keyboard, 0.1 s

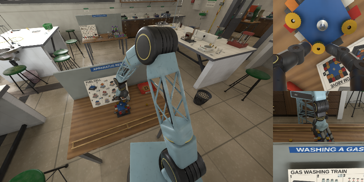R -131 751 571, 0 100 0, -93 0 36, 27, tips 0 -26 175, 30 110 168, 0 24 177, -30 104 173. Camera 1643, 0 73 69, 100 0 0

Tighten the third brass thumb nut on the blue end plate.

> q11 z2 index 0 4 -3 ring 0 5 -4
